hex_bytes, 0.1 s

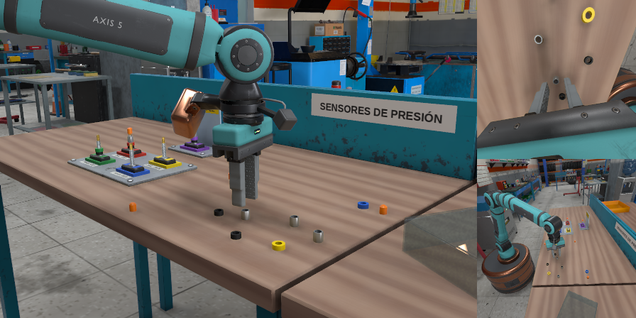R 5 254 754, 0 100 0, -52 0 -86, 30. Camera 296, -1 25 97, 100 2 0

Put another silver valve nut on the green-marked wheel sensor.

7F37F8807800800800B93
